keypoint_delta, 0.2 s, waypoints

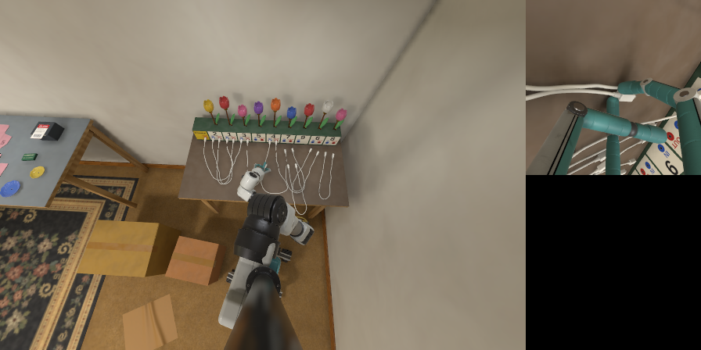R 8 1134 542, 26 77 59, 30 -64 70, 38, tips 0 54 154, 11 7 199, -9 4 197. Base. Head -72 66. Camera 1991, 0 91 40, 100 0 0

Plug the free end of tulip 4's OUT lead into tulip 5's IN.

R499501499499504496502498503t500499500i505501499m496502499 B500500500 E498500
